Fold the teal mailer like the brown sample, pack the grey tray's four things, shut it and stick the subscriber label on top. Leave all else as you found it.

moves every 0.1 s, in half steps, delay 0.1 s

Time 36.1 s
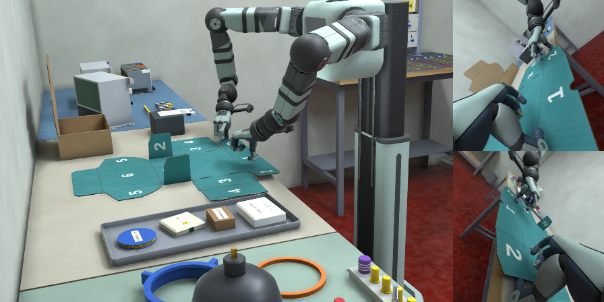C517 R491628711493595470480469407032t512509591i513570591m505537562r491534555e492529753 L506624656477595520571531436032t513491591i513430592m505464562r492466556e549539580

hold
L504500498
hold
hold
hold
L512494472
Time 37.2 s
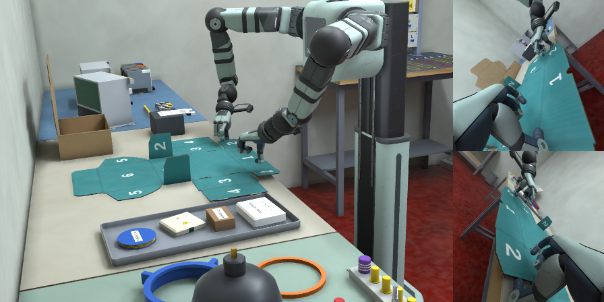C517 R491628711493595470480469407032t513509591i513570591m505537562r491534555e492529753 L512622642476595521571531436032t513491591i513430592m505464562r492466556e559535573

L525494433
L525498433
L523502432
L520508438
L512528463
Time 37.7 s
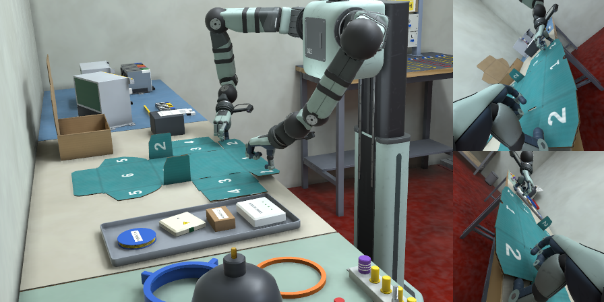C517 R491628711493595470480469407032t513509591i513570591m505537562r491534555e492529753 L518621624476595521570532436032t513491591i513430592m505464562r492466556e576531566

L504546489
L501536503500502500500
L500514504
L501500503
Rt501500500
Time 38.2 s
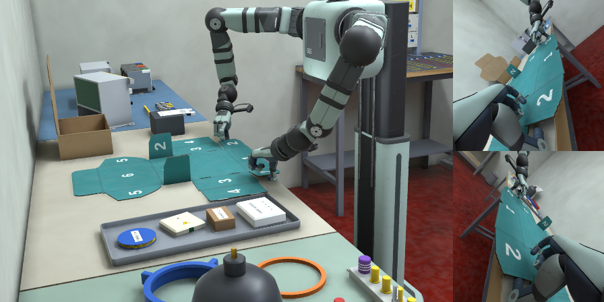C517 R492628711493595470480469407032t514509591i513570591m505537562r491534555e492529753 L519628621477595521570531436032t512491591i513430592m505464562r492466556e575534566

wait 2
R502502497 L498500508
R501498494498502499500t501500500 L496496514
R502484489 L496484514
R503470488 L497468512
R506462485t499500500 L498462515
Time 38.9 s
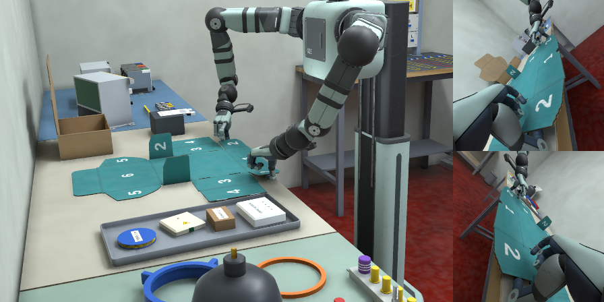C517 R491627709493595470479469407032t514509591i513570591m505537562r491534555e492528752 L518627623477595521570531436032t512491591i513430592m505464562r492466556e574534567

R511462481 L498462520
R511466476 L495466525
R509470473 L493470528
R511474469 L493474533
R511478469t500501500 L493476533
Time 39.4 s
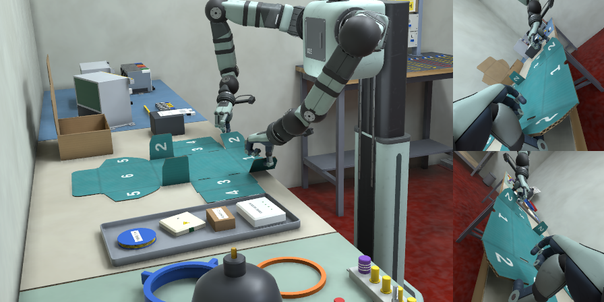C517 R493618703493595469479469407032t513508591i513570591m505537562r491534555e493518748 L516618629476595521570532436032t512492591i513430592m505464562r492466556e573528567

R508486482 L496486523t501499500
L499494509
hold
R502500501 Lr500501500
hold
R502494501 L500496504
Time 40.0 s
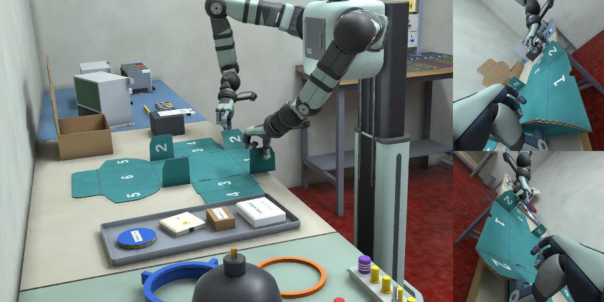C517 R494615700493595469479469407032t512509591i513570591m505537562r491534555e493516746 L515615633477595521570531436032t512492591i513430592m505464562r492466556e572527567

R501488503 L498494508t502499500
R504486498 L498492511
R505488491 L500492512t502498499r500500499e495498501
R507490488t502500500 L498492511t501498499e495498501
R505492487 L499494509e495498501
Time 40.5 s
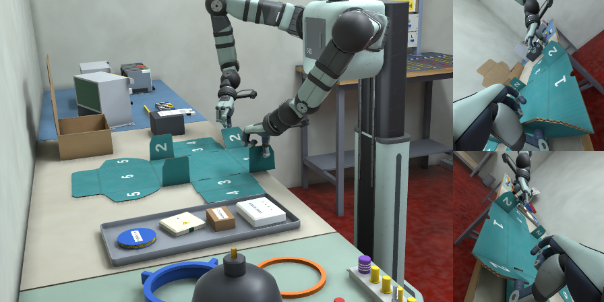C517 R495613699493595469479469407032t512509591i513570591m505537562r491534555e494513745 L514614635476595521570532436032t514491591i513430592m505464562r492466556e571527568

R505494491 L500498507e496498500
Le498500499
hold
L502498501
R503498499t500501499
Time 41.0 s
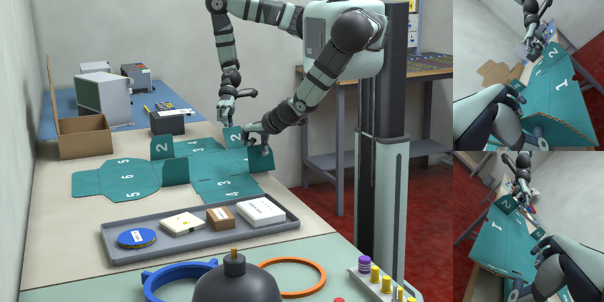C517 R495612697493595469479469407032t513509591i513570591m505537562r491534555e494513744 L514613636477595521570532436031t514490591i513430592m505464562r492466555e571527568

R505494487 Lt499500500
R511488474
R513486466 Lt499501500
R512488463
R512490463
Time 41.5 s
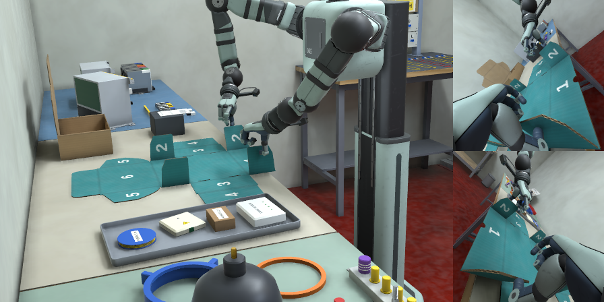C517 R497610691493595469479469407031t513510591i513570591m505537562r491534555e495511739 L514613636477595521570532436032t512491591i513430592m505464562r492466555e571527568

R512492463t499500500 L501500503
R512498463t499499500 L496500511
R512502463 L491502520
R511510465502500501500 L490504525
R511518469e499518462 L492506526t501499500
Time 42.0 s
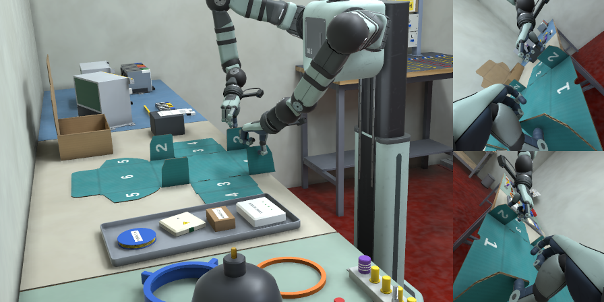C517 R500610681493595470479469407032t512509591i513570591m505537562r491534555e495511731 L513614639477595521570531436032t512492591i513430592m505464562r492466555e567528569

R510526475e496528467 L494508527
R507530483 L495510525
R505518491t501500500 L499506518
R503506499
hold
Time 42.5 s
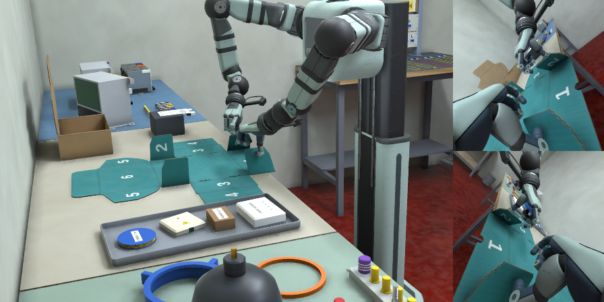C517 R501615676493595470479469407032t513509591i513570591m505537562r491534555e494516726 L511616643477595521570531436031t513491591i513430592m505464562r492466555e562530572

hold
L502500501
hold
R504508498 L497514510t500501499
R508522491 L489540524
R509534484 L485546526
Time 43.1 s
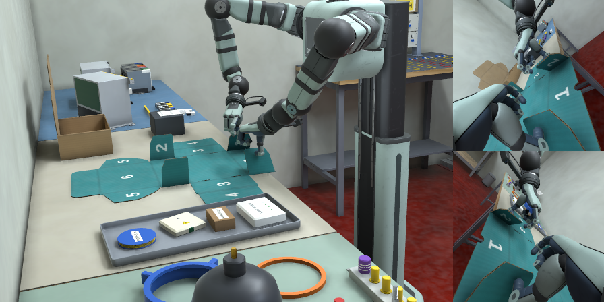C517 R501615676493595470479469407032t513509591i513570591m505537562r491534555e494517726 L511617644477595521570531436031t513491591i513430592m505464562r492466555e561531572

R507538483t500500501 L491526516
R505536487 L499512506
R507532492 L502516504
R504522498 L503518502t500501500
R502510501
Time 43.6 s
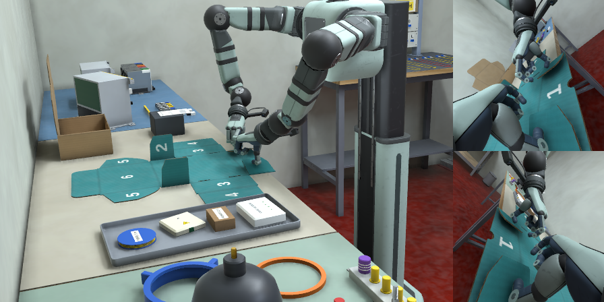C517 R503625672493595470479469407032t513509592i513570591m505537562r491534555e493527723 L509625647477595521570531436031t513491591i513430592m505464562r492466555e555538576

hold
Rt500499500 Lt500501500
R500484504 L502482497
R498452511 L504450489
R495430525 L509434468
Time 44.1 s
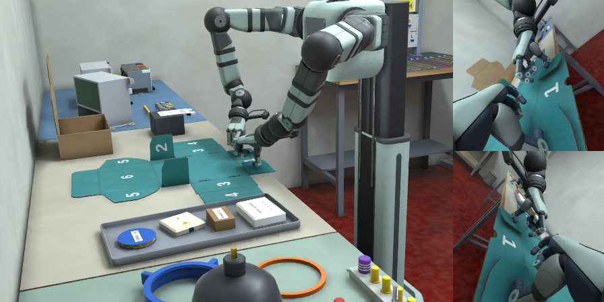C517 R503624673493595470479469407032t513509591i513570591m505537562r491534555e493523724 L509623646477595521570531436032t513492591i513430592m505464562r492466555e557534574

R492430542 L516444445e566450466
R487444559 L514472432506494497500e570474467
R482462571 L502504437516484493500t500499500e553506476
R478480578 L492536454519478490500
R476496581 L485560478519478490500
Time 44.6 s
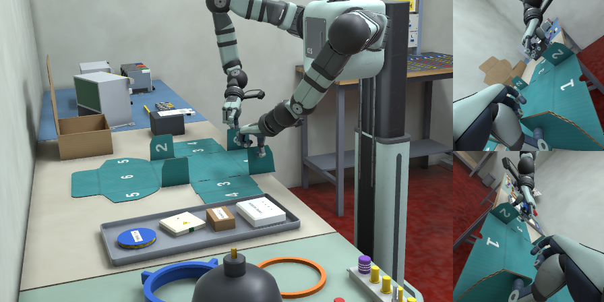C517 R499609686493595470479469407032t513508591i513570591m505537562r491534555e495510737 L511616632478594526575534444032t513492591i513430592m505463562r492466555e570531568

R473504582 L488560500514484492500
R471508582 L496546519m500502506
R470506580 L495512529m500500502
R473506582 L498498531
R482504563 L501496531
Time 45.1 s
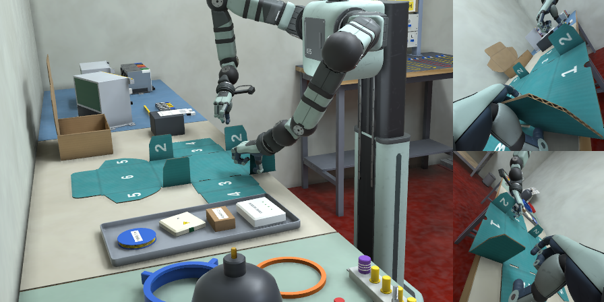C517 R492610705493595470479469407032t513508591i513570591m505537562r491534555e495510749 L508625633480593532582534453031t513491591i513430592m505464562r492466555e565538570

R491502532 L500498528
R483504513500504500500 L503488502499500502500
R461508515500508500500 L510470455496502502500
R445512523500510500500 L513460417494504503500
R440512528500512500500 L508464403491504504500
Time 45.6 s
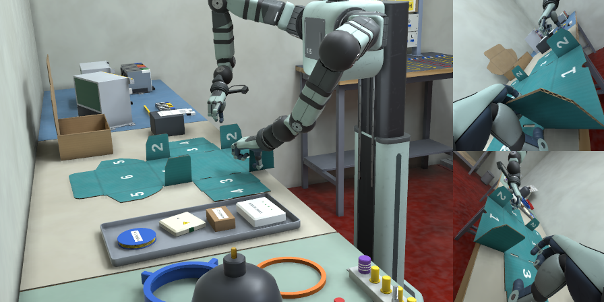C517 R486612715492595470477469408032t513508591i513570591m505537562r491534555e496512756 L509623634479593530581534453032t513491591i513430592m505463563r492466555e566536569

R439514529500514500500 L500472401489504503500e558468483
R437514528500512500500 L493476401489504503500e554476487
R437514528500512500500 L485484401491504504500
R437512528499512502500 L477498404492504502500
R439514529501512503500 L472510405492504502500
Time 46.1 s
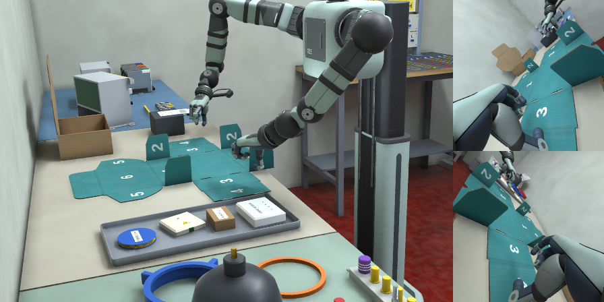C517 R469615722490595471467469411032t513508591i513570591m505537562r491534555e496517760 L508616608476594524578533447032t513491591i513430592m505463563r492466555e581528565

R439514529502512501500 L466516407491504504500
R452510523500510500500 L472512428494504503500
R477504512 L488504465
hold
hold
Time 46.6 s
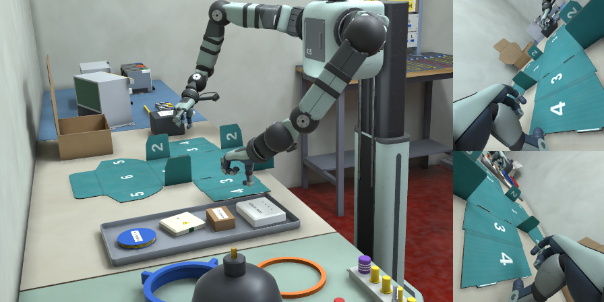C517 R456619728487595472460469414032t513508591i513570591m505537562r491534555e496523763 L501619588475595519576531442032t513491591i513430592m505463563r492466555e577529566

hold
hold
hold
L499500502
hold
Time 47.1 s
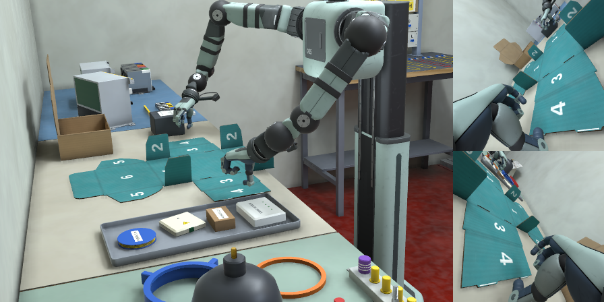C517 R456618728487595472460469414032t513508591i513570591m505537562r491534555e496523763 L501618588475595519576531443032t513491591i513430592m505463563r492466555e578529566

L501498503
hold
hold
R498510496500502500500 L509510505500498500500
R491522492500504500500 L514522508500494500500
R488528489500504500500 L517528510500494500500
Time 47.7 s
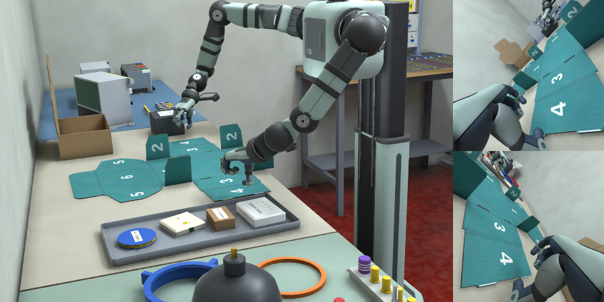C517 R456619728487595472459469414032t513508591i513570591m505537562r491534555e496524763 L501619589475595519576531443032t513491591i513430592m505463563r492466555e577530566

R490526490500504500500 L515526511499494502500
R494524494 L511526509
R500524500 L507524504
R502524501 L502522501
R502522501 L501522503
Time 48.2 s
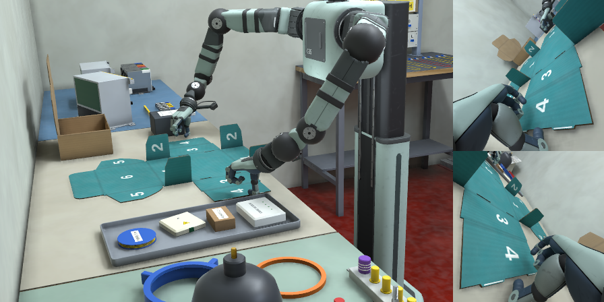C517 R453626726486595472457469415032t513508591i513570591m505537562r491534555e495531762 L504626591474595517578531446032t513491591i513430592m505463563r492466555e577534566

R503514499 L501514503
hold
Rt501500500 Lt501501500
hold
hold
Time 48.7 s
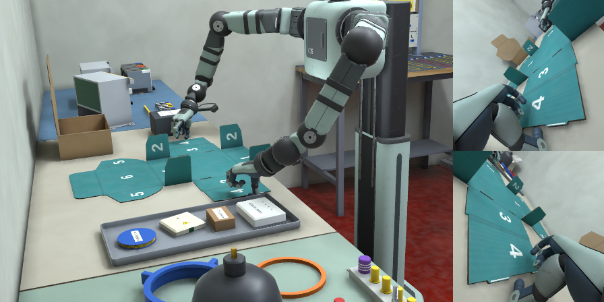C517 R453628726486595473457469415031t512509591i513570591m505537562r491534555e494533761 L504628591474595517578531446031t512490591i513430592m505463563r492466555e575535566

Rt502499500
R501510498 Lt501501501
R503508495 L500506504
R505504491 L498504508
R506502485t502499500 L496504514t501501500
R507504483 L497504517
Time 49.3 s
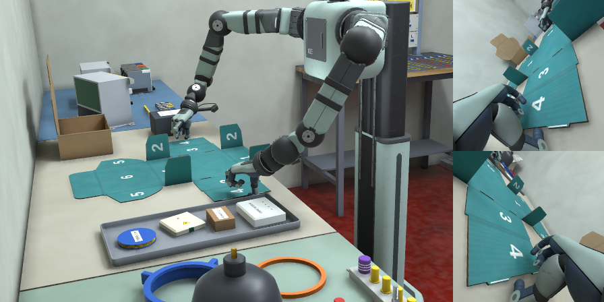C517 R454628725486595473457470415032t512509591i513570591m505537562r491534555e494532761 L504628591474595517578531446032t512491591i513430592m505463563r492466555e575535566

R507504488 L499504513
Rt504499500
Lt504500500
Lt504499500
Rt506500500 Lt505499500
Lt505498500
R505502496t506501500 L500502507
R505496496t507501500 L500496507t506498500
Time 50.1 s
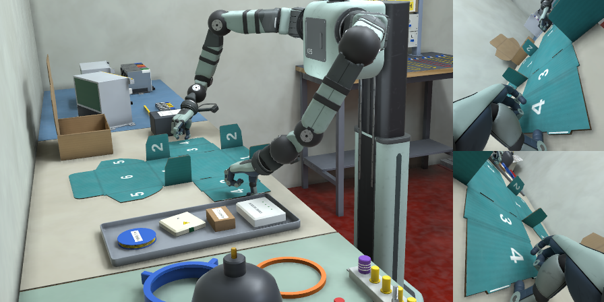C517 R454628724486595473457470415033t511508591i513570591m505537562r491534555e494532760 L503628592474595516578531446033t511492591i513430592m505463563r492466555e574535566

R506484494 L499484509
R506466490 L499466513t506498500
R509452484 L499452518
R513448478t507503499 L498448524t505497499
R514452471t507503499 L495452529t505496499e513476498
